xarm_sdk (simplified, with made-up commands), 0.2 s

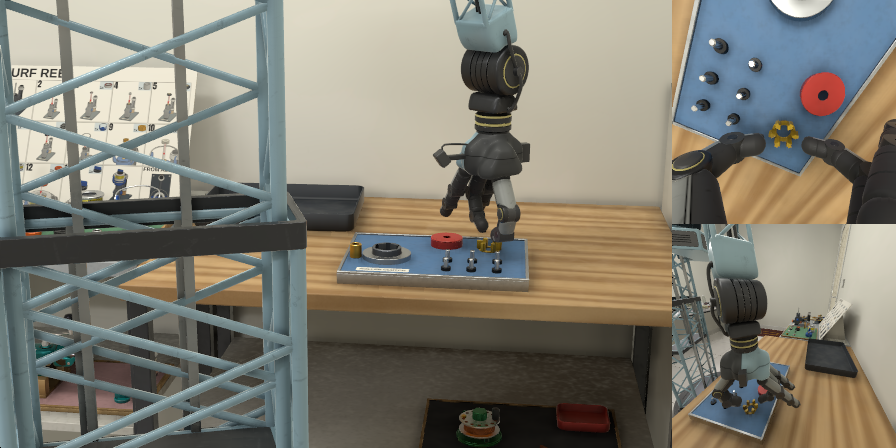R 438 -575 46, -1 0 -100, 100 8 -1, 43, tips 0 -34 158, 30 125 157, 0 32 160, -30 125 157. Camera -1277 19 580, 94 -18 -28, -19 -98 -1
arm.set_servo_cartesian([437.8, -574.6, 45.7, -179.7, 0.1, 94.6])
arm.set_gripper_position(239)
arm.move_thumb(0.0, -34.4, 157.8)
arm.move_index(30.3, 124.9, 156.9)
arm.move_middle(0.0, 31.7, 160.2)
arm.move_ring(-30.3, 124.9, 156.9)

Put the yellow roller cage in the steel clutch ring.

arm.set_servo_cartesian([437.9, -574.9, 38.2, -179.7, 0.1, 94.6])
arm.move_thumb(0.0, -33.9, 157.9)
arm.move_index(30.3, 125.1, 156.4)
arm.move_middle(0.0, 32.1, 160.8)
arm.move_ring(-30.3, 125.1, 156.4)
